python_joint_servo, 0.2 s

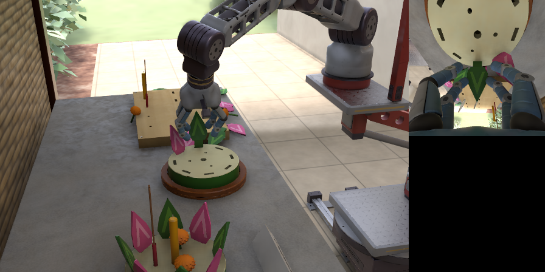R joints -39 63 43 -15 88 40, 879 395 926, -2 -35 -94, 100 1 -3, 50, tips 18 -33 147, 18 33 147, -18 26 151, -18 -25 152. Torso joints 392. Base. Camera 1037 1387 1379, -15 -89 -43, -98 18 -2
arm.servo_j([-0.682, 1.099, 0.759, -0.264, 1.536, 0.705])
arm.gripper.move(0.050)
arm.move_thumb(0.018, -0.033, 0.147)
arm.move_index(0.018, 0.033, 0.147)
arm.move_middle(-0.018, 0.026, 0.151)
arm.move_ring(-0.018, -0.025, 0.152)
torso.move(0.392)
base.move(0.000, 0.000, 0.000)

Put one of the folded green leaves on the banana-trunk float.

arm.servo_j([-0.681, 1.097, 0.760, -0.262, 1.538, 0.703])
arm.move_thumb(0.018, -0.032, 0.146)
arm.move_index(0.018, 0.033, 0.146)
arm.move_middle(-0.018, 0.014, 0.149)
arm.move_ring(-0.018, -0.013, 0.150)
